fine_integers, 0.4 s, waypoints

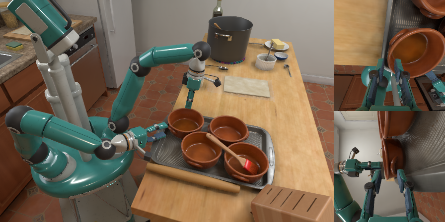R 370 289 64, -10 98 -18, 2 -18 -98, 36. L 301 455 89, 1 -16 -99, 78 -62 11, 23. Camera 939 -4 700, -67 37 -64, 48 88 0
36970,28861,6414,-17488,-891,749,3559,30133,45456,8936,26943,12886,-936,2261

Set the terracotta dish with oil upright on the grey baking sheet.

37444,23727,8739,-17495,-907,745,3559,25544,44988,13362,27564,12981,1979,2261
